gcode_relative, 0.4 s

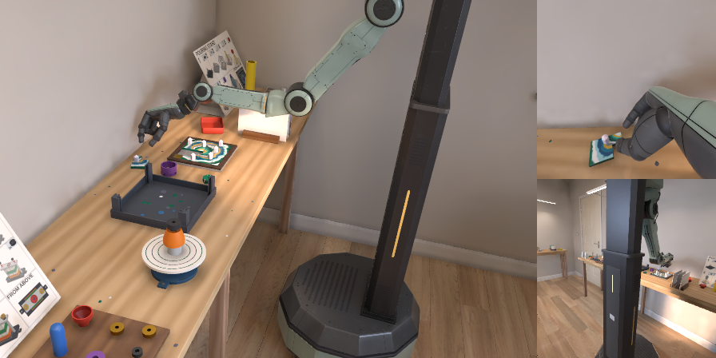R 796 222 867, 13 66 -74, 98 -19 0, 12, tips 19 34 149, 20 78 150, 8 52 90, -13 48 80. Base. Camera -49 1693 1678, 22 -84 -49, -95 -30 8

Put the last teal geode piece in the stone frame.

G91 G1 X6.3 Y35.3 Z-26.4 A0.0 B0.0 C0.0 S11.7
